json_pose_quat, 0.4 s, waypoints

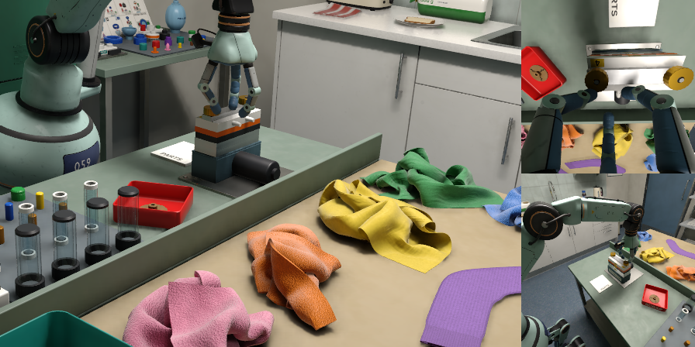R 544 -211 158, 1 -1 -100, 68 74 0, 42, tips 0 -27 146, 26 15 147, -26 16 146. Base. Camera 1167 -1484 570, -37 86 -36, 91 42 6
{"arm": {"position": [0.544, -0.211, 0.158], "rotation": [0.007, 0.362, 0.932, -0.001], "gripper": 0.042, "thumb": [0.000, -0.027, 0.146], "index": [0.026, 0.015, 0.147], "middle": [-0.026, 0.016, 0.146]}, "base": [0.000, 0.000, 0.000]}

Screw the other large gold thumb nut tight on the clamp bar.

{"arm": {"position": [0.521, -0.207, 0.157], "rotation": [0.006, 0.363, 0.932, -0.002], "gripper": 0.049, "thumb": [0.000, -0.038, 0.148], "index": [0.026, 0.016, 0.147], "middle": [-0.026, 0.016, 0.147]}}
